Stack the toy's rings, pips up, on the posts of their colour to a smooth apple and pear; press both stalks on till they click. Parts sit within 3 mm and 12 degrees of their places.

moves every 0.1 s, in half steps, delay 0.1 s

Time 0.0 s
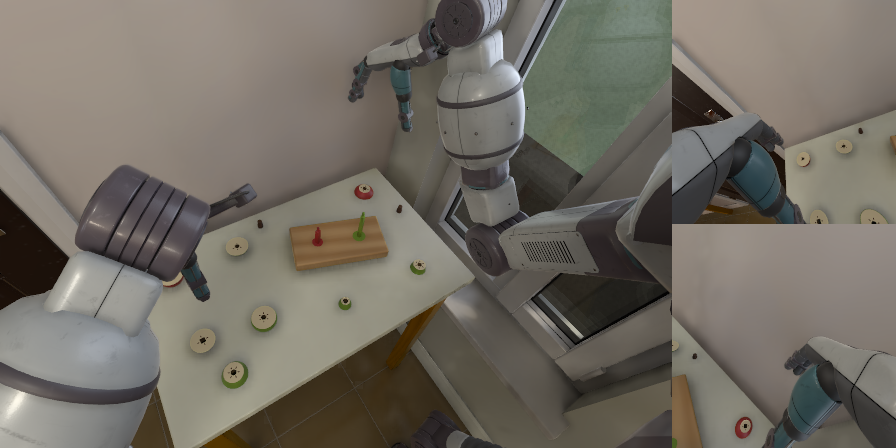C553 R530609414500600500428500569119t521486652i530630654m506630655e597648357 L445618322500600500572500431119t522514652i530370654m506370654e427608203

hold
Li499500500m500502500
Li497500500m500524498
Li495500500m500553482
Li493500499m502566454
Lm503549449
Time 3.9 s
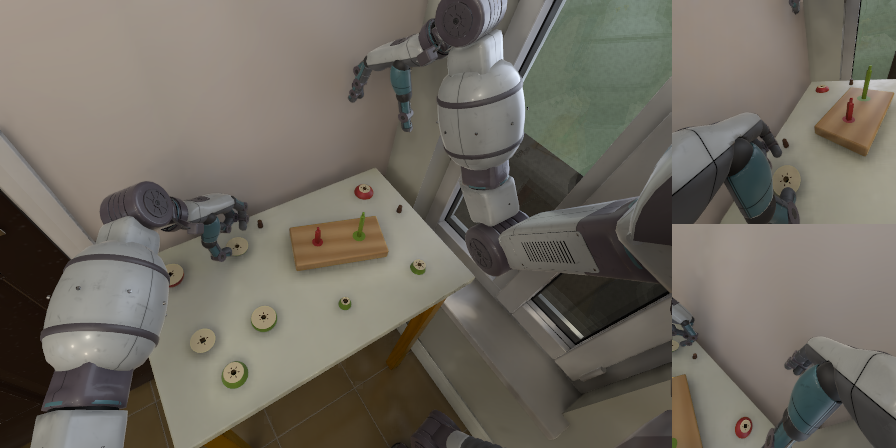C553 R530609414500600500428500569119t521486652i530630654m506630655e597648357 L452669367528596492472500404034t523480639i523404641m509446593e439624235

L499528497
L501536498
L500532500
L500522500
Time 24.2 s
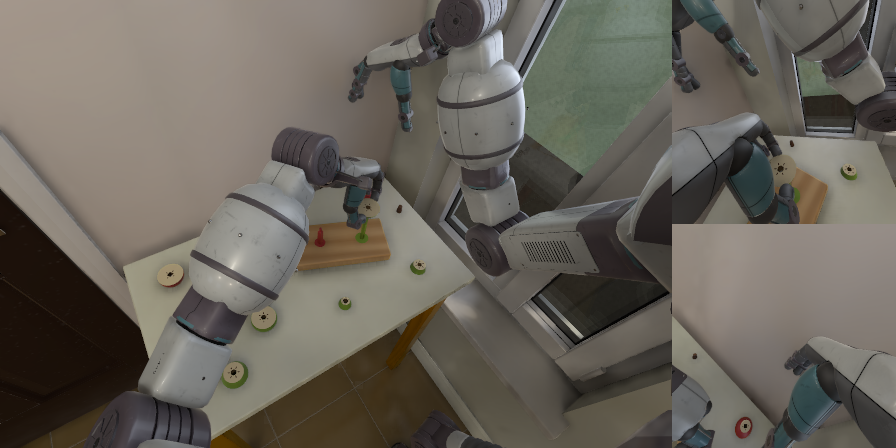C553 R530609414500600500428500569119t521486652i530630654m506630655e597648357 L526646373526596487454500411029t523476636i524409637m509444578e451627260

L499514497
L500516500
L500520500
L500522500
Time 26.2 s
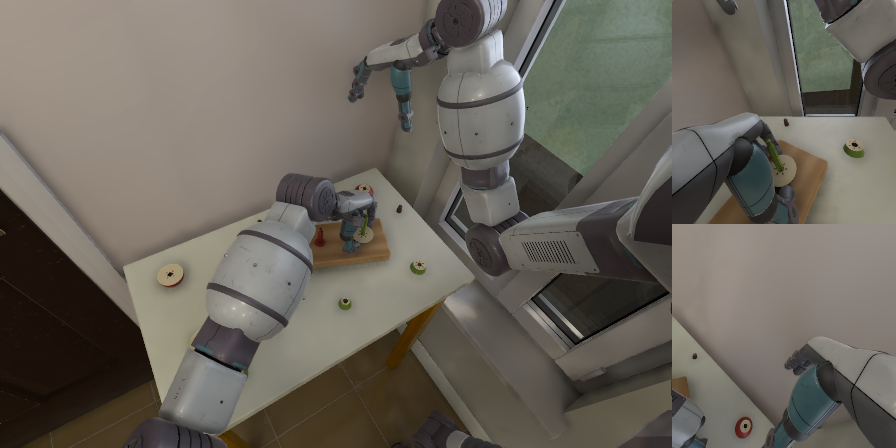C553 R530609414500600500428500569119t521486652i530630654m506630655e597648357 L526670373526596487455500411031t522477639i523406641m509444578e457635253

Lt497502503i500499501
L500500500t498503502e493496501
L500496500
Lt500504502
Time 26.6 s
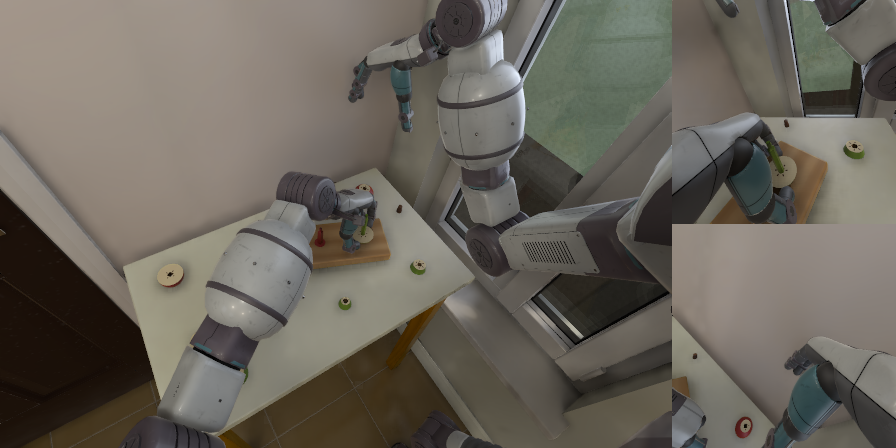C553 R530609414500600500428500569119t521486652i530630654m506630655e597648357 L526669373526596487455500411032t521477641i523405642m509444578e456634254

Lt501503501
Lt502503501
Lt502502500
hold
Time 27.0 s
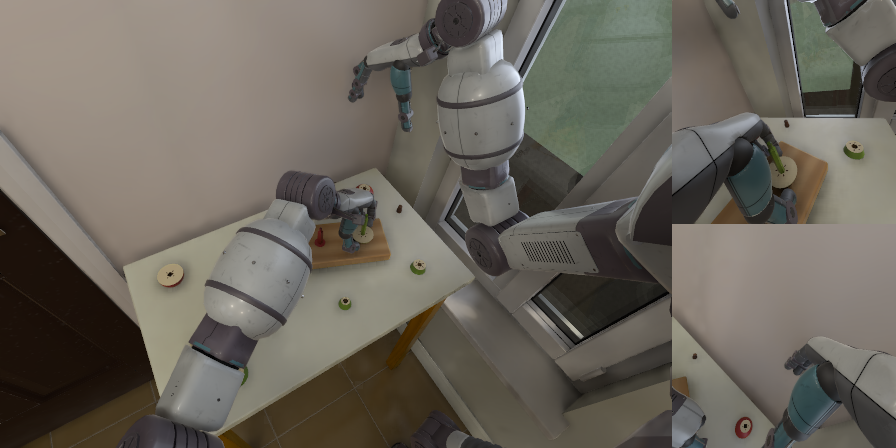C553 R530609414500600500428500569119t521486652i530630654m506630655e597648357 L526669373526596487455500411036t522481642i523405642m509444578e455634254

hold
L500498500t501500499
L500494500t501500500i500500501
L500484500t500499500i500499501m500501504
L500474500t499500500m500501507
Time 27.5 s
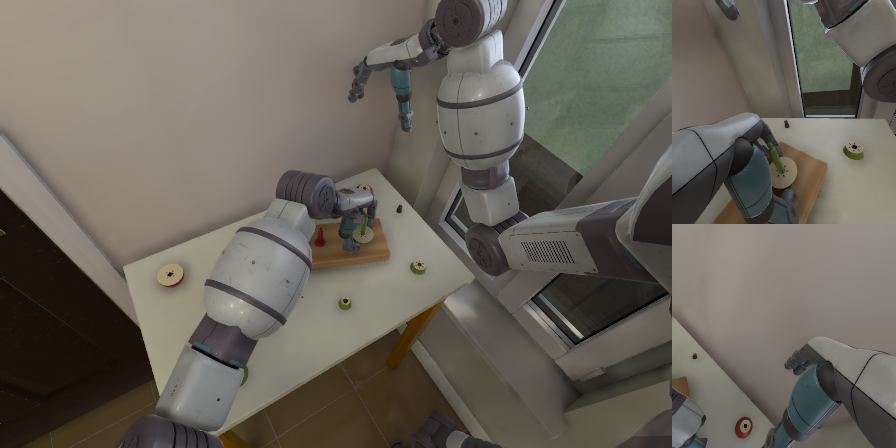C553 R530609414500600500428500569119t521486652i530630654m506630655e597648357 L526668373526596487455500411036t523481642i523405643m509444578e455634254

L500460500i499498500m500500507
L500450500m500500508
L500440500m500500507
L498438499m500501506
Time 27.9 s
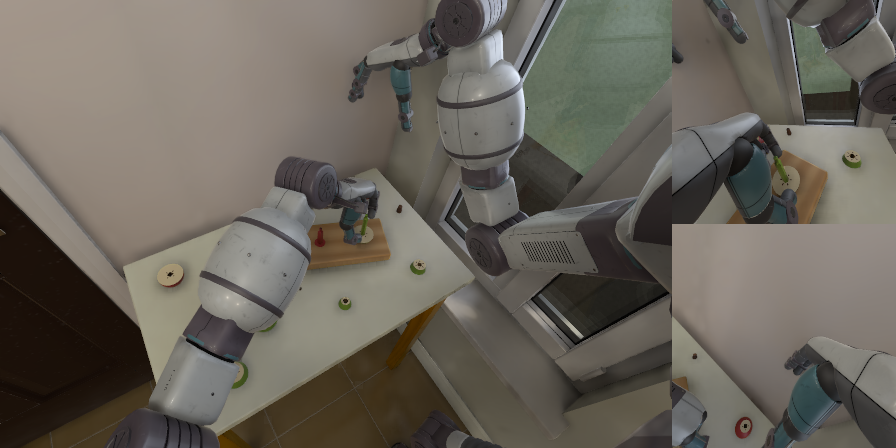C553 R530609414500600500428500569119t521486652i530630654m506630655e597648357 L526658373526596487455500411036t522481642i523403643m509445588e454632256

L496444495
L490452490
L478466482500498500500m500500501
L468480471
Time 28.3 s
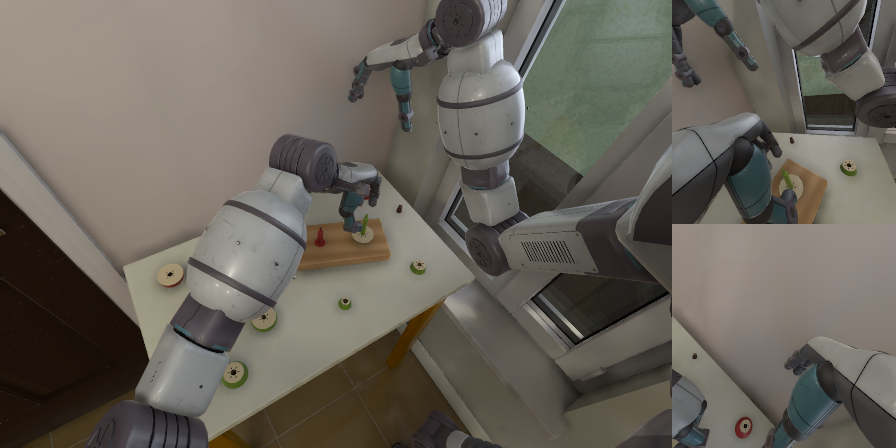C553 R530609415500600500428500569119t521486652i530630654m506630655e597648357 L524647371526596487455500411036t522481642i523403643m509446592e450628258

L456490459500498500500
L446496449500496500500
L441500444500496500500
L440502443500496500500
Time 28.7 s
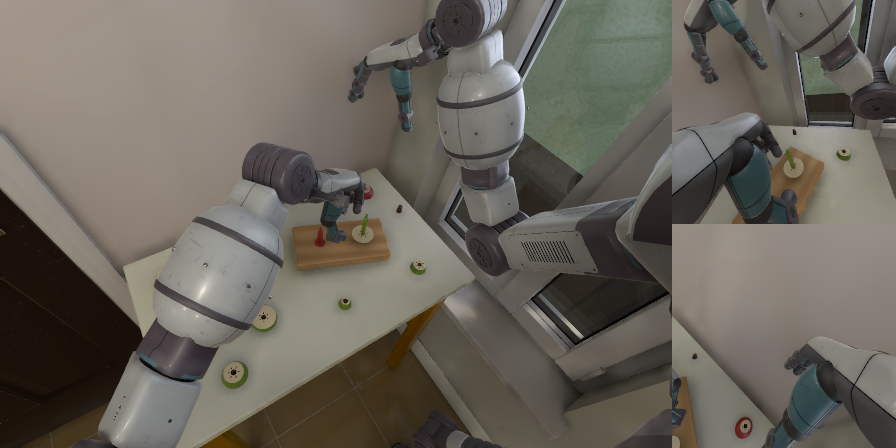C553 R530609415500600500428500569119t521486652i530630654m506630655e597648357 L514645362526596488457501410036t522481642i523403643m509446593e445626248

L438502442499496502500
L439504440497496501500
L438512442498496499500
L438522442500496500500e480482419
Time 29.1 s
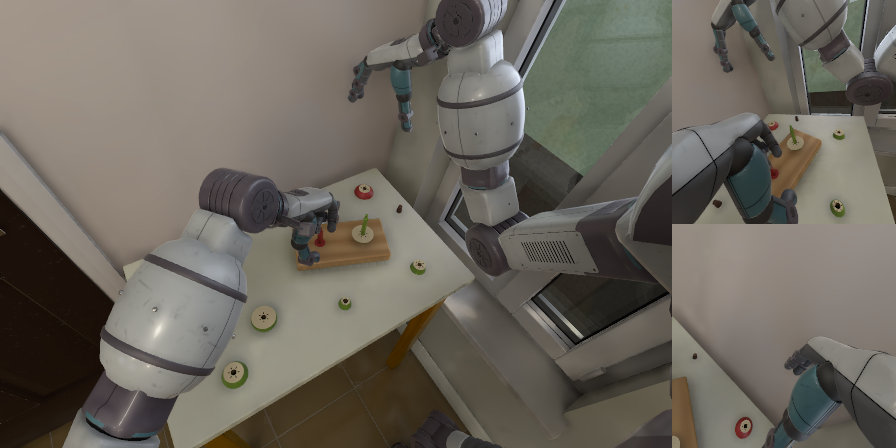C553 R530609414500600500428500569119t521486652i530630654m506630655e597648357 L502645351526596489460500408036t522481642i523403643m509446593e439624231

L440538443499496502500
L440548443499496502500
L438560442500496500500
L440564443500496500500
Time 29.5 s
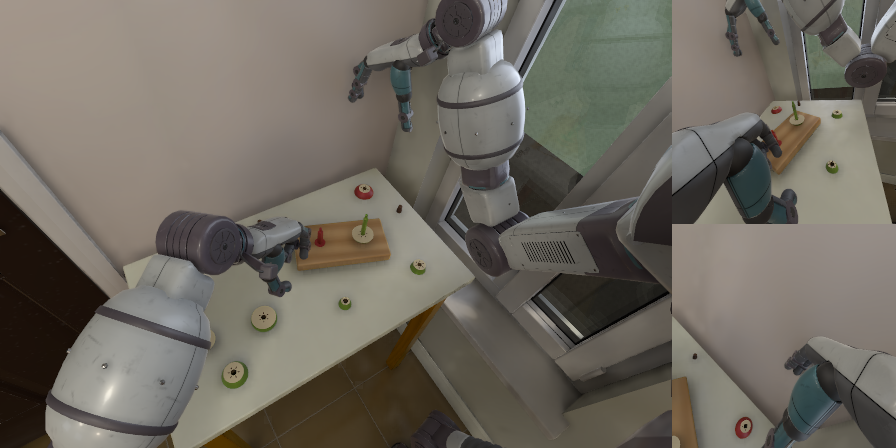C553 R530609414500600500428500569119t521486652i530630654m506630655e597648357 L489653338526596490463500407036t522481642i523403643m509446593e436622213

L445562446
L450556453500496500500
L461546466
L473534474499498502500
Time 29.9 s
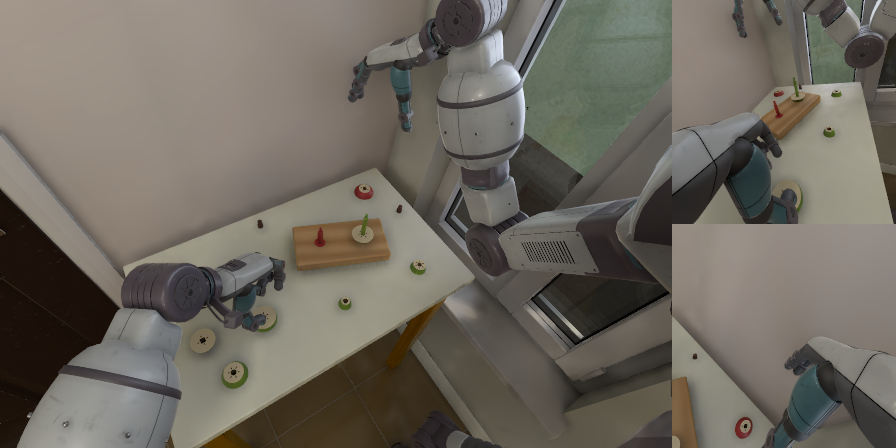C553 R530609414500600500428500569119t521486652i530630654m506630655e597648357 L475667326526596491466501406036t522481642i523403643m509446593e437620196

L485518485
L492508494
hold
hold
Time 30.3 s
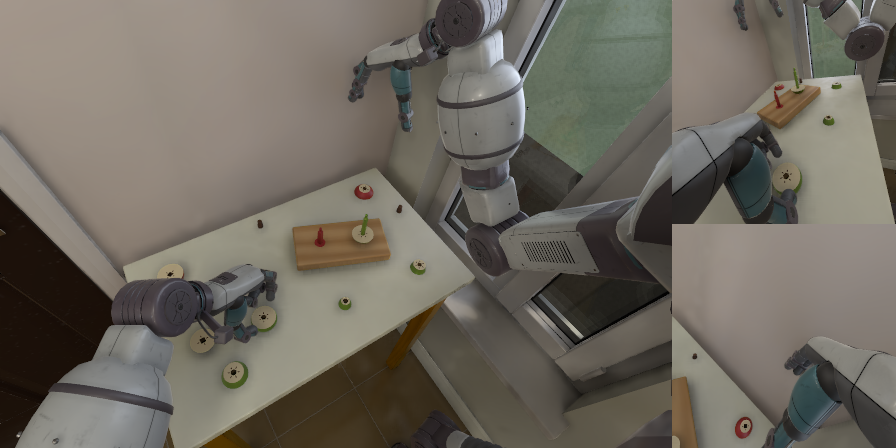C553 R530609414500600500428500569119t521486652i530630654m506630655e597648357 L472671323526596491466500406036t522481642i523403643m509446593e437619192

hold
L502502501
L503506499
L503512499
L503518499
L502522501
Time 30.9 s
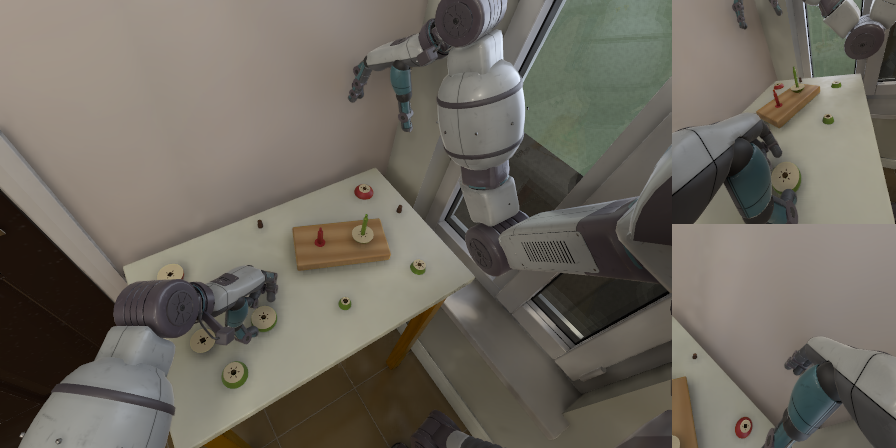C553 R530609414500600500428500569119t521486652i530630654m506630655e597648357 L473672323526596491466500406036t522481642i523403643m509446593e437619192

L500522500
L498516499
L500510500t501499497i501501497
L500508500t502496492i502505492
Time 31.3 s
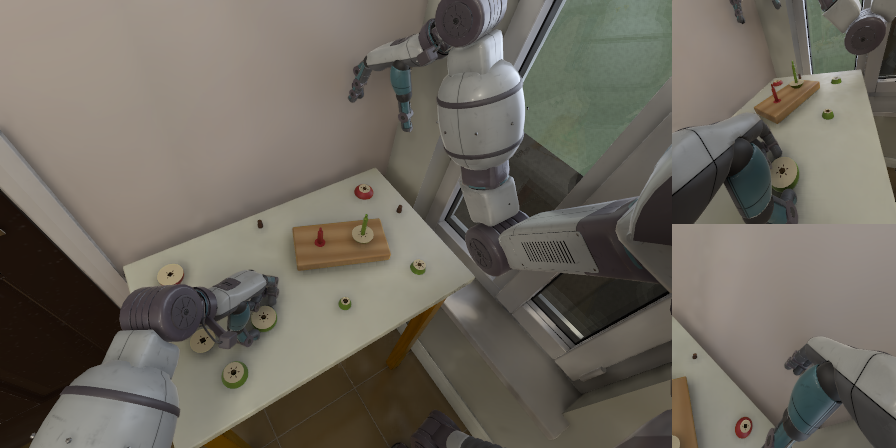C553 R530609414500600500428500569119t521486652i530630654m506630655e597648357 L473676323526596491466500406036t522481642i523403643m509446593e439621192

L500508500t501495492
L500504500t501496495i501504496
Lt500500503i500500501
Lt500499503i500503501m500500498
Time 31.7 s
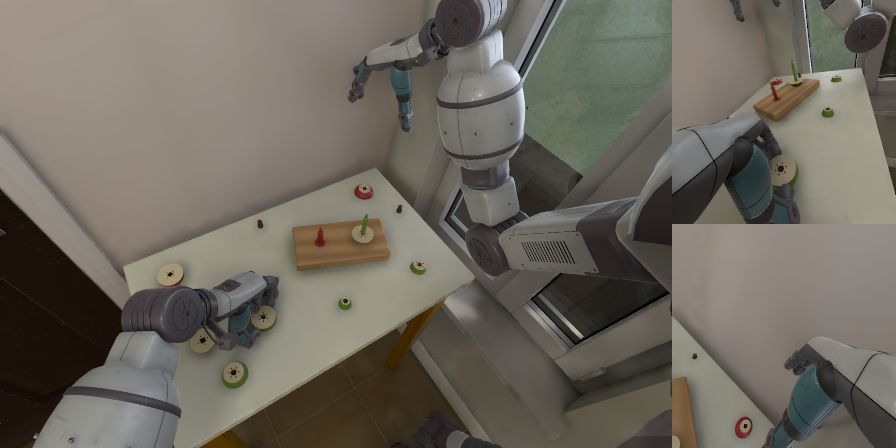C553 R530609414500600500428500569119t521486652i530630654m506630655e597648357 L473678323526596491466500406030t524477634i524407636m509446593e439621192

Lt500496502i501505500m500501496
Lt500495500i501506499
Lt500494498i500505498m500500496
Li500505498m500500496
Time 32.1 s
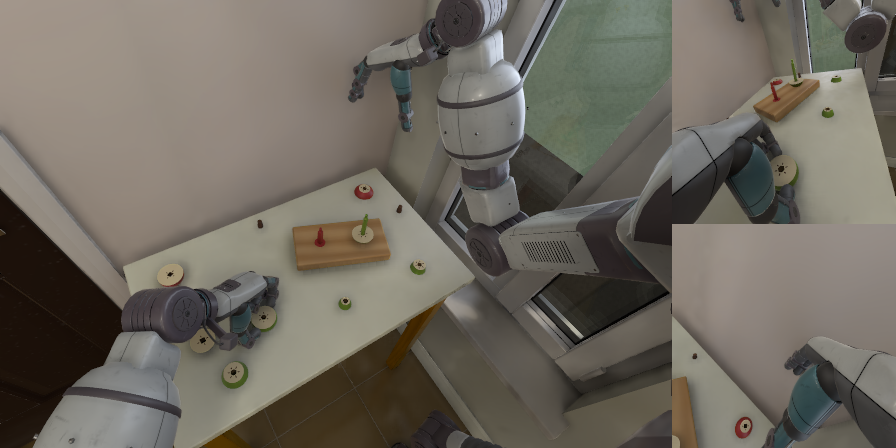C553 R530609414500600500428500569119t521486652i530630654m506630655e597648357 L473677323526596491466500406029t524477637i525408637m509446590e439621192

L500500500m500500496
L500496500m500500496
L502486501m500500496
L506478506500502500500
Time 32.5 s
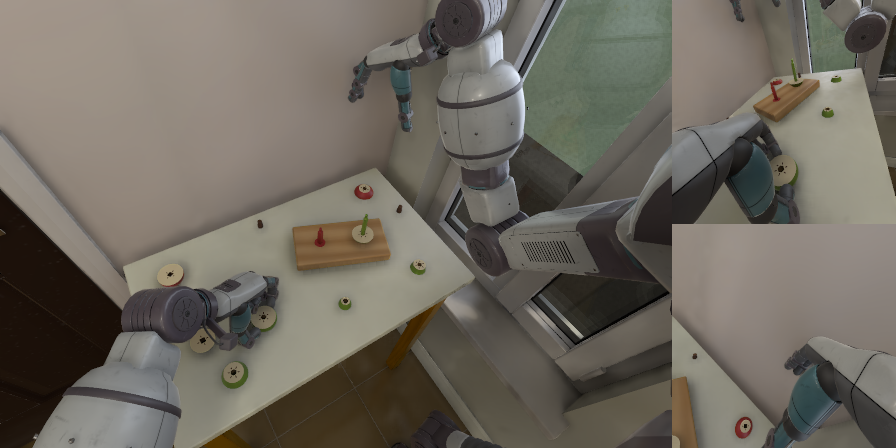C553 R530609414500600500428500569119t521486652i530630654m506630655e597648357 L473677323526596491466500406029t524476636i524408636m509446585e439621192

L515466515500504500500m500500496
L525456525498506499500
L538448539498510499500
L549442549500514500500m500498499
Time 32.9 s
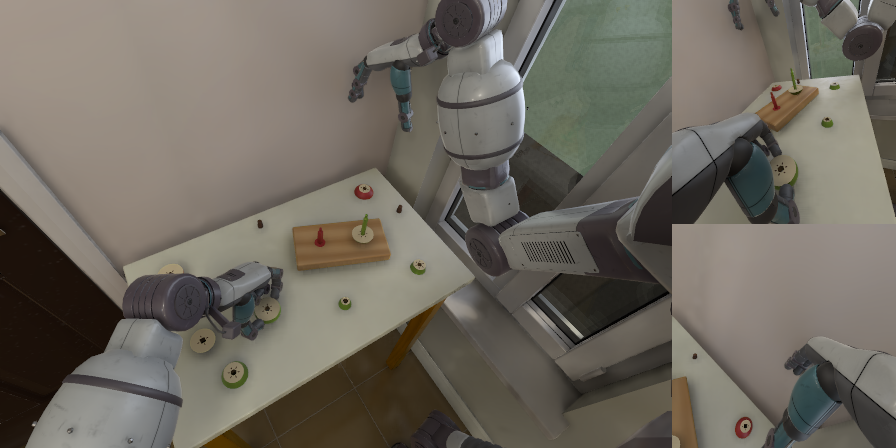C553 R530609414500600500428500569119t521486652i530630654m506630655e597648357 L475672325525596491465500406029t523476636i524408636m509446581e438621196

L557440555500516500500e490502583
L561440560500518500500e492500593
L563442561500518500500
L563446561500518500500
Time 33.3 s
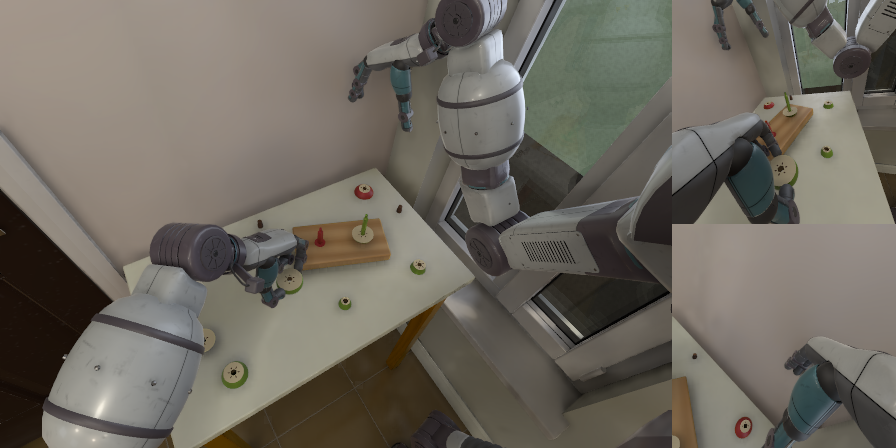C553 R530609414500600500428500569119t521486652i530630654m506630655e597648357 L488657337524596487453500412030t523476636i524408636m509444579e436621213

L565454561501518498500
L565464562501516498500
L563476561500516500500
L564486559500518500500
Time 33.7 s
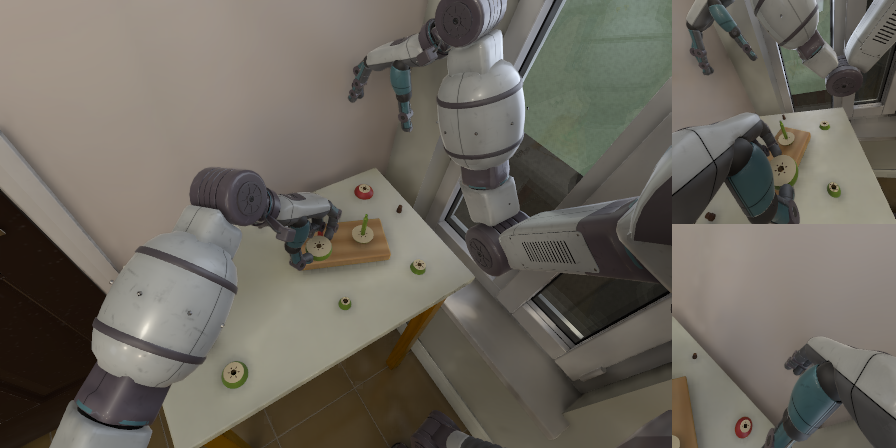C553 R530609414500600500428500569119t521486652i530630654m506630655e597648357 L502648351522596484442500418030t523476636i524408636m509444579e438622235

L563494561501518498500
L563498561500516500500
L559500556502514501500
L552498550502514501500
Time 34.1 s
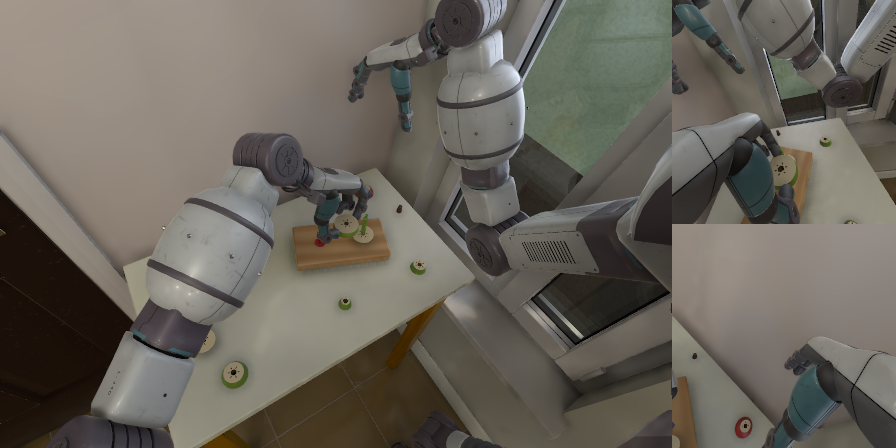C553 R530609414500600500428500569119t521486652i530630654m506630655e597648357 L515646363520596481432500427030t523476636i524408636m509444579e444622255

L541500538500512500500
L529500527501508498500
L515500515
L508500506
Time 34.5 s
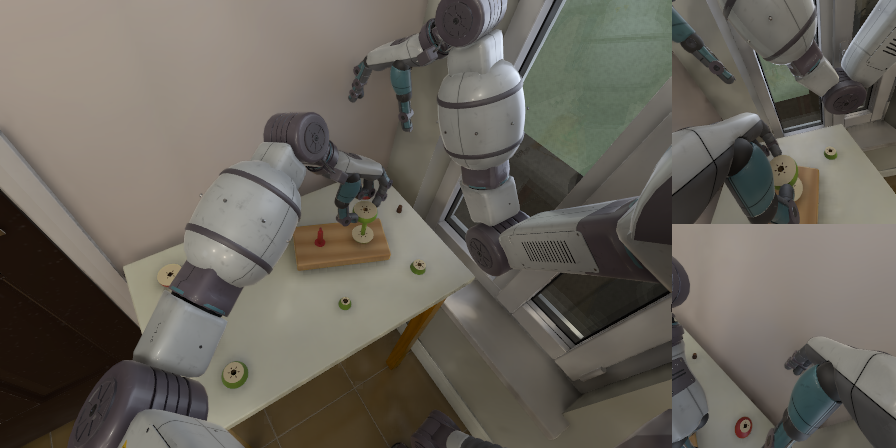C553 R530609415500600500428500569119t521486652i530630654m506630655e597648357 L525646372518596479425500433030t523476636i524408636m509444579e450621268

L501500503502500501500
L500500500
hold
hold
